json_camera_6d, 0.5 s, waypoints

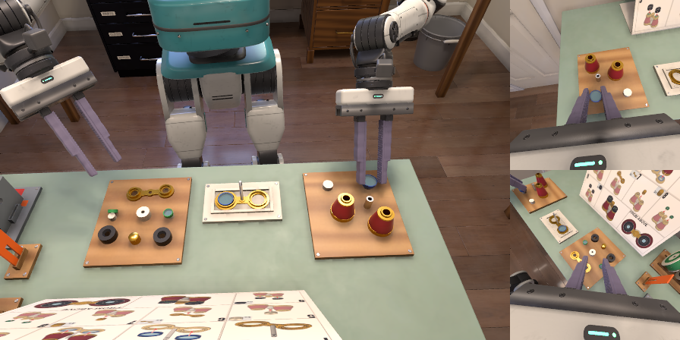R -265 -14 600, 45 84 31, -71 55 -44, 35. L 223 14 661, 4 98 19, -100 4 1, 29. Base. Camera 559, -3 -65 -76
{"right": {"position": [-0.265, -0.014, 0.600], "rotation": [0.533, 0.020, -0.846, -0.714, 0.548, -0.437], "gripper": 0.035}, "left": {"position": [0.223, 0.014, 0.661], "rotation": [0.001, 0.192, -0.981, -0.999, 0.037, 0.006], "gripper": 0.029}, "base": [0.000, 0.000, 0.000]}

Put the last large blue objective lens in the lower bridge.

{"right": {"position": [-0.265, -0.014, 0.600], "rotation": [0.533, 0.020, -0.846, -0.714, 0.548, -0.437], "gripper": 0.035}, "left": {"position": [0.210, 0.003, 0.647], "rotation": [-0.052, 0.192, -0.980, -0.999, -0.014, 0.050], "gripper": 0.027}, "base": [0.000, 0.000, 0.000]}
